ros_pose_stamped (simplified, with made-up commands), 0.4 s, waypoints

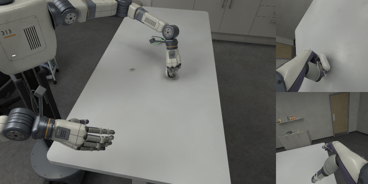R 619 17 195, -4 79 -61, 96 20 20, 96, tips 15 -12 123, 21 106 124, 4 106 125, -13 107 122, -28 104 102. L 442 605 23, 2 28 -96, -68 71 19, 8, tips 15 -31 124, 16 -62 124, 7 -45 63, -10 -43 56, -22 -41 51. Base. Camera 1022 -173 745, -55 49 -68, 67 75 1
right_pose: {position: {x: 0.6190, y: 0.0166, z: 0.1948}, orientation: {x: -0.531, y: -0.723, z: -0.343, w: 0.279}}
right_gripper: {position: 0.0960}
right_thumb: {thumb_x: 0.0149, thumb_y: -0.0120, thumb_z: 0.1231}
right_index: {index_x: 0.0211, index_y: 0.1056, index_z: 0.1242}
right_middle: {middle_x: 0.0039, middle_y: 0.1063, middle_z: 0.1253}
right_ring: {ring_x: -0.0126, ring_y: 0.1067, ring_z: 0.1216}
right_little: {little_x: -0.0281, little_y: 0.1044, little_z: 0.1022}
left_pose: {position: {x: 0.4417, y: 0.6049, z: 0.0226}, orientation: {x: -0.358, y: 0.923, z: 0.128, w: 0.062}}
left_gripper: {position: 0.0078}
left_thumb: {thumb_x: 0.0152, thumb_y: -0.0309, thumb_z: 0.1238}
left_index: {index_x: 0.0162, index_y: -0.0623, index_z: 0.1244}
left_middle: {middle_x: 0.0068, middle_y: -0.0450, middle_z: 0.0630}
left_ring: {ring_x: -0.0100, ring_y: -0.0429, ring_z: 0.0557}
left_little: {little_x: -0.0218, little_y: -0.0414, little_z: 0.0509}
base: {forward: 0.0000, left: 0.0000, turn_left: 0.000}

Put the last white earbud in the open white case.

right_pose: {position: {x: 0.6190, y: 0.0167, z: 0.1949}, orientation: {x: -0.531, y: -0.723, z: -0.343, w: 0.279}}
left_pose: {position: {x: 0.4419, y: 0.6049, z: 0.0228}, orientation: {x: -0.358, y: 0.923, z: 0.128, w: 0.062}}
left_gripper: {position: 0.0112}
left_thumb: {thumb_x: 0.0153, thumb_y: -0.0289, thumb_z: 0.1237}
left_index: {index_x: 0.0152, index_y: -0.0651, index_z: 0.1248}
left_middle: {middle_x: 0.0068, middle_y: -0.0445, middle_z: 0.0686}
left_ring: {ring_x: -0.0099, ring_y: -0.0414, ring_z: 0.0593}
left_little: {little_x: -0.0218, little_y: -0.0409, little_z: 0.0540}
